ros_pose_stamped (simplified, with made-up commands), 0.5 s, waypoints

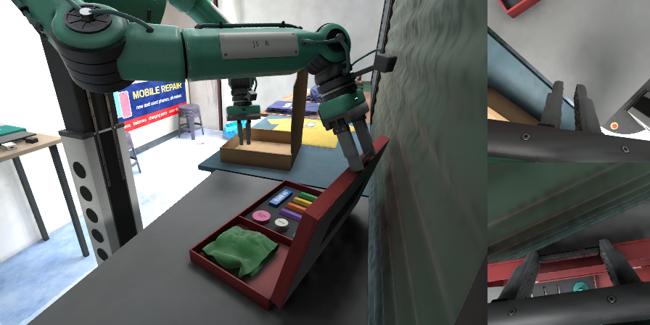R 781 -109 252, 46 -11 -88, -22 -97 0, 71. L 407 170 141, 17 -24 -95, -82 -57 0, 14. Base. Camera 779 -627 448, -39 83 -40, 91 42 -1
right_pose: {position: {x: 0.7806, y: -0.1094, z: 0.2522}, orientation: {x: 0.964, y: -0.109, z: 0.240, w: 0.029}}
right_gripper: {position: 0.0715}
left_pose: {position: {x: 0.4075, y: 0.1700, z: 0.1414}, orientation: {x: 0.876, y: -0.457, z: 0.135, w: 0.069}}
left_gripper: {position: 0.0139}
base: {forward: 0.0000, left: 0.0000, turn_left: 0.000}

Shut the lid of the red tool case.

right_pose: {position: {x: 0.7815, y: -0.1097, z: 0.2530}, orientation: {x: 0.965, y: -0.110, z: 0.239, w: 0.026}}
right_gripper: {position: 0.0643}
